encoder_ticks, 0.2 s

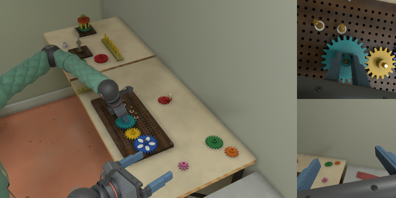R joints 45 60 0 134 -119 65 16, 651 -360 425, 93 37 -7, 37 -90 25, 110. L joints 81 53 -76 123 -110 93 73, 709 210 51, 33 3 -94, 10 -99 0, 20. Torso joints 533. Base. Camera 475 -868 1121, 23 72 -65, 95 -30 1
2561,2735,2045,3570,690,2788,2232,110,2968,2650,1188,3447,795,3109,2878,20,533,0,0,2048

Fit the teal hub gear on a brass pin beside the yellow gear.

2561,2735,2045,3570,689,2788,2232,110,2961,2652,1185,3449,787,3104,2879,0,533,0,0,2048
